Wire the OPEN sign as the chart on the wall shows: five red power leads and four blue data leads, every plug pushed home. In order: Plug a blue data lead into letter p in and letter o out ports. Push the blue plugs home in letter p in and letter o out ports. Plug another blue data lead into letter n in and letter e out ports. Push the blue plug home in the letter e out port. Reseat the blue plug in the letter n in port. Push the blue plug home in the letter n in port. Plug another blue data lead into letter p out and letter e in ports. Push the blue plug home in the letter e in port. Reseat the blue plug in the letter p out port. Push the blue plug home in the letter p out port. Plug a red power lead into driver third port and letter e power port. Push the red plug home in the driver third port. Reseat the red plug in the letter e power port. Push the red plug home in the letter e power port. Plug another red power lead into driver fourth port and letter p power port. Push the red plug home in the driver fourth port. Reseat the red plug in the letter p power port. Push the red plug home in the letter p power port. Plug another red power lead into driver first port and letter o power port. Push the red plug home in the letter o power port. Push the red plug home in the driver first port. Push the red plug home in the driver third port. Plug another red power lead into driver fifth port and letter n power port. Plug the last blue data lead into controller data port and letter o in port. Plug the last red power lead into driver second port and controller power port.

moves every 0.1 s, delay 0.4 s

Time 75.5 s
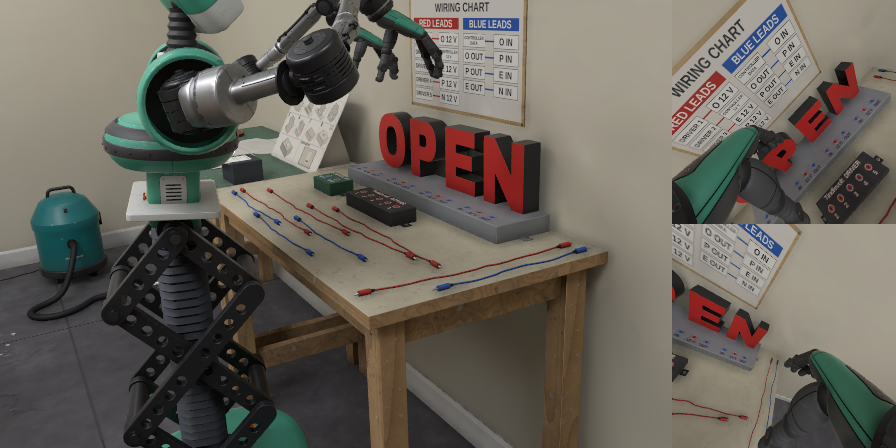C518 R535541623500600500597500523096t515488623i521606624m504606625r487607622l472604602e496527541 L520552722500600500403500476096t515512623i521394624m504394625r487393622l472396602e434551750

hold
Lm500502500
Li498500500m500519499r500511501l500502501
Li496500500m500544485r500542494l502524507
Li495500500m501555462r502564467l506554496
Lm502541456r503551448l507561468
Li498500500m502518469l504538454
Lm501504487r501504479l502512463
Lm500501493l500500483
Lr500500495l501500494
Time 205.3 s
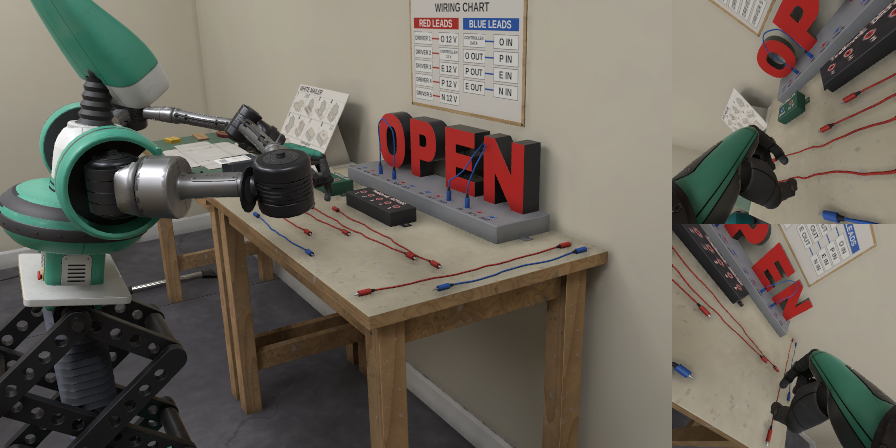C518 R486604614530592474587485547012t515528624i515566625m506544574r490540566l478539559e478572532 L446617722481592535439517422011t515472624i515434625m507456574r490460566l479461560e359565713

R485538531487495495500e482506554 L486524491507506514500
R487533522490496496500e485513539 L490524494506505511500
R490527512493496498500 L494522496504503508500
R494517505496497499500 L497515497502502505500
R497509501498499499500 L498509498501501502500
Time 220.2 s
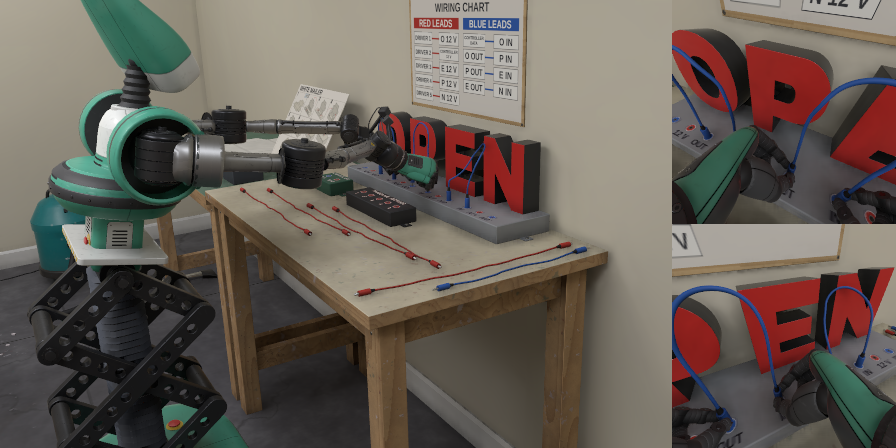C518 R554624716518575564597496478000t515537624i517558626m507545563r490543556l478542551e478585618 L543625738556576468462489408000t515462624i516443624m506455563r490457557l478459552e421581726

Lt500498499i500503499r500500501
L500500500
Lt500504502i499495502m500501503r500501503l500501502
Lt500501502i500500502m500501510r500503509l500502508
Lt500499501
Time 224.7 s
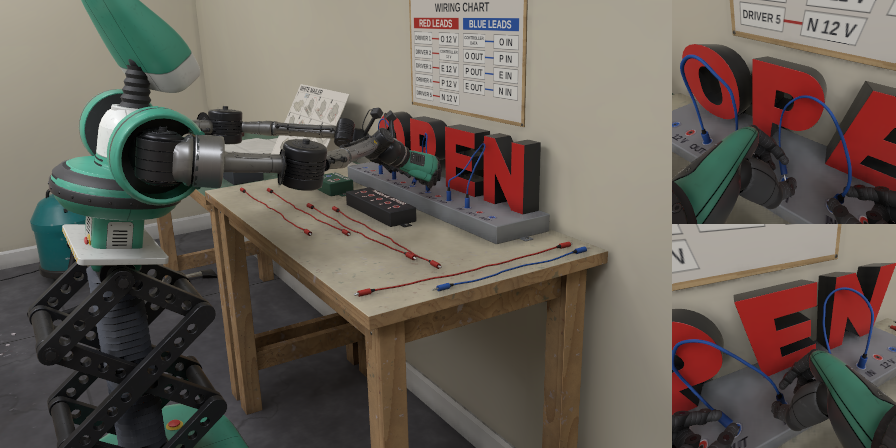C518 R555621717515571569598500479010t514530625i516564626m506545570r490541563l478540556e479585616 L544621737566571473462500408010t515470624i515434626m506456574r490460566l478461559e418582732

Rl501500501
Rm500499501
Rm500499501l500500501 L499500499
hold
Rm500499501
hold
Lt500499501
R500499501t500506500i500494500
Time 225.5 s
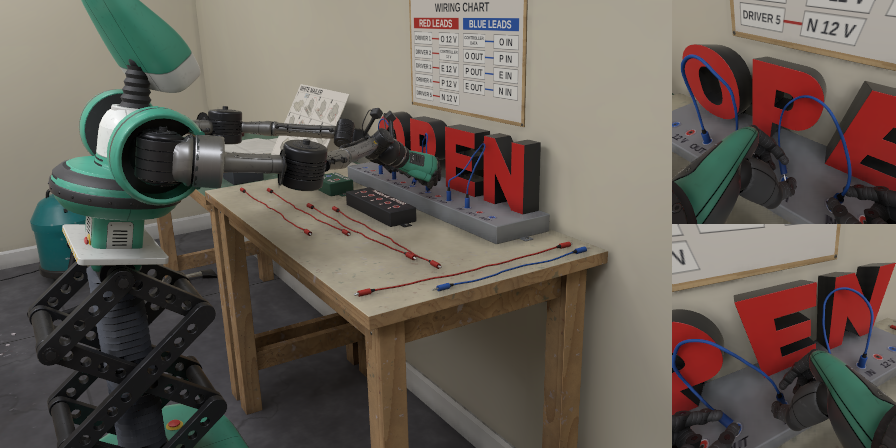C518 R554621717515571569598500479009t514530625i516564626m507544573r490540566l479539559e479585616 L543621737566571473462500408010t515470624i515434626m506456574r490460566l478461559e417582732

R501499502500501500500
Rt500506500i500494500
Rt501505500i501494500
Ri501494500
Rt501503499i501496499
Rt500507497i501493497m500500499r500500498l500500499
Rt500509497i501493497m500500497r500500497l501500497
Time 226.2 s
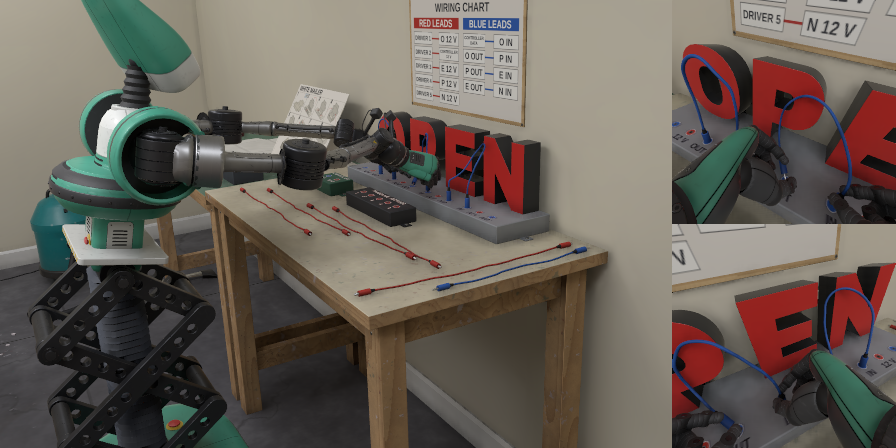C518 R555621717516571569598500478000t515536625i516558626m507543574r490540566l479539560e479585617 L543621737566571473462500408009t515469625i515434626m506456574r490460566l478461559e417582732

Rt500510497i501492497
Rm500500497r500500497l501501497
Rm500500497r500500497l501500498
Rm500500497l500500498
Rm500500497r500500497l500500498
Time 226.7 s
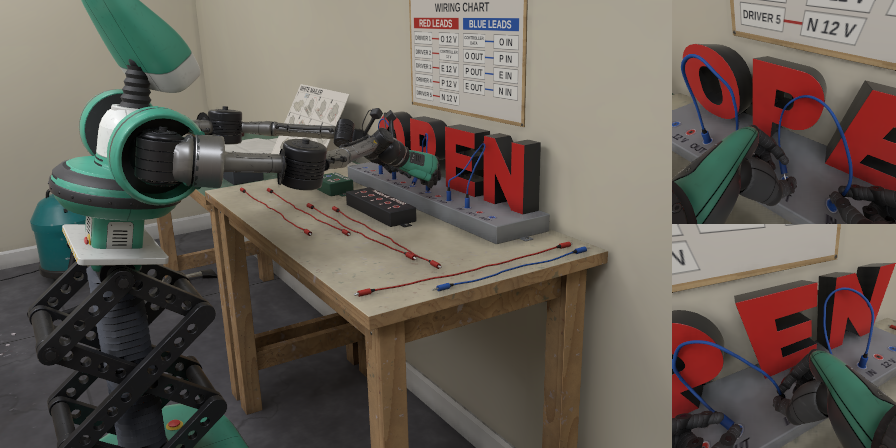C518 R555621717516571569598500478000t515538624i516555626m507543572r490540564l479539558e479585617 L543621737566571473462500408009t515469625i515434626m506456574r490460566l478461559e417582732

hold
Rm500500497r500501497l500501498
R500501500
R500503499
R500505499i501491497m500501498r500501499l500501499
R501508500t500511496i502489496r500501499
R501510500500500501500t500512496i502487496m500501498l500501498
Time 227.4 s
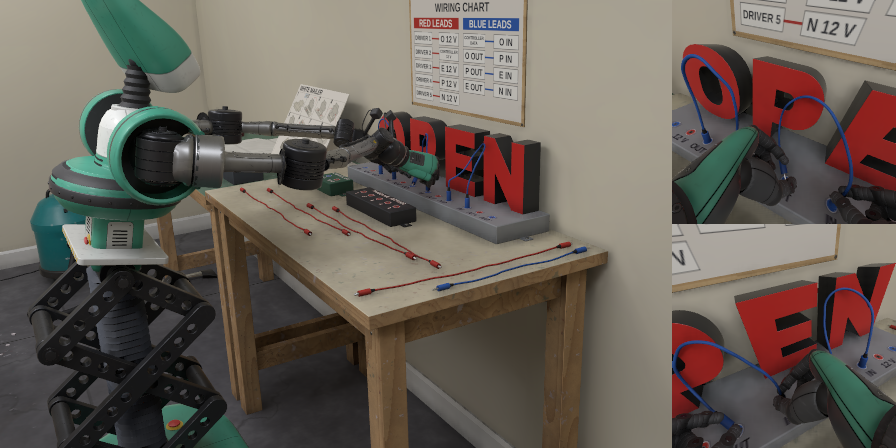C518 R555621717516571569598500478000t515538624i516555626m507543566r490541558l479540553e479585617 L543621737566571473462500408009t515469625i515434626m506456574r490460566l478461559e417582732

R501512500t500514495i503486495r500501499
R501514499t500515495i502484494
R500514500t500517494i502483493r499501499
R500514500
R500511500t500518493
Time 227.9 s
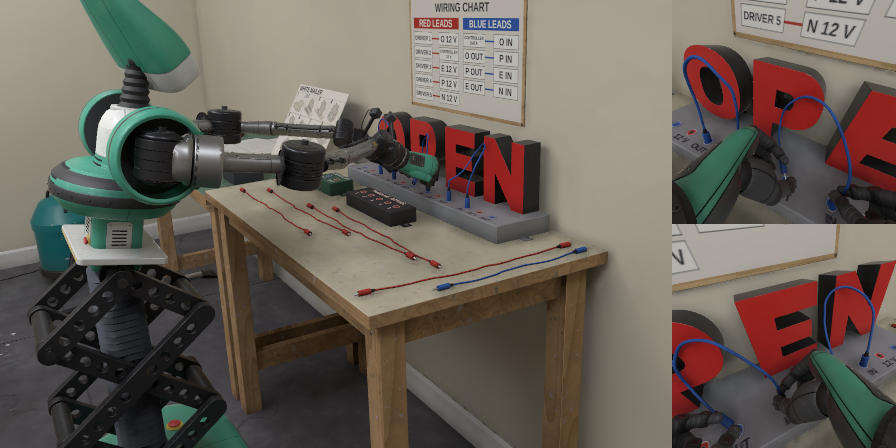C518 R555622717516570570598500478000t516538624i516554626m507545564r490542557l478542551e478585617 L543621737566570473462500408009t515469625i515434626m506456574r490460566l478461559e417582732

Ri503484493
hold
hold
hold
R500505500t500516494i503486494l500500501 L500499500t500502500i499498500
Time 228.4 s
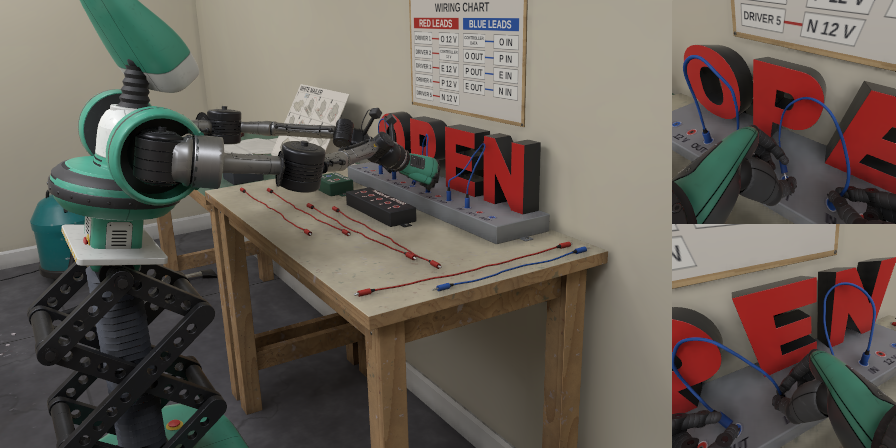C518 R555623717516570570598500478000t517538624i516553625m507545563r490543556l478542551e478586617 L543621737566570473462500408009t515469625i515434626m506456574r490460566l478461559e417582732

R500500500t499507497i501495497m500500502r500499503l501498502
R500499501t498495500i499507500m500499507r500499504l501497505 L500499500
R500498499t498490500i497512500m500497509r501498508l501498507 L499499500
R499495494t499489500i498513500m500499508 L495495502
R498491489t499492500i499508500m499500505r500499505 L489492504
R493486486t500497500i500502500m499501502l500500502e508493478 L480491508
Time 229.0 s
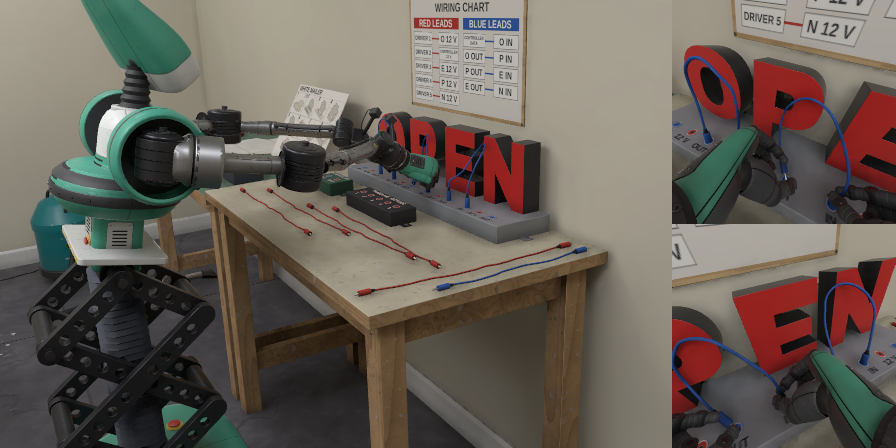C518 R555623718515571569598501478000t517538624i517554625m507545564r490542558l478541552e478586617 L543621737566571473462500408011t515471625i515433626m506456574r490460566l478461559e417582733

R489482484t500500501e509491474 L473492510
R486478485t500501500 L472489511
R485476488t500501500 L476487509e478491520
R490482492 L485490506
R496491496 L493495503
